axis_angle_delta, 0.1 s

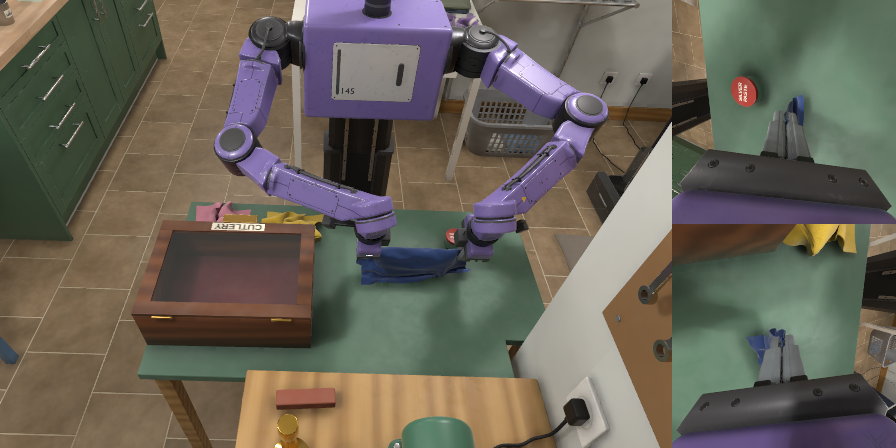R 444 -14 74, -33 0 -94, -94 1 33, 7. L 444 224 75, -32 0 -95, 95 -1 -32, 6. Base. Camera 1150 -117 931, -68 3 -73, 0 100 4

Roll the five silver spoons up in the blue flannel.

right position: -0.1 0.0 0.1; rotation: -0.08 0.99 0.07 0.8; gripper: 0.4
left position: -0.2 -0.1 0.1; rotation: 0.18 0.98 0.01 0.8; gripper: 0.6
base: 0.0 0.0 0.0
